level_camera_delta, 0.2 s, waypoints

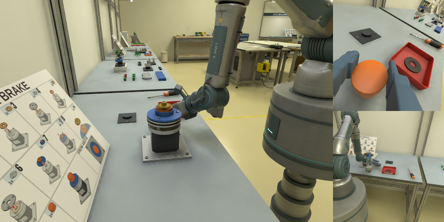R 10 325 763, -53 50 69, 78 -4 62, 62. Base. Camera 376, 0 38 92, 100 0 0

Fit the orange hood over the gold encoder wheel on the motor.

R519458490501500501491 B500500500
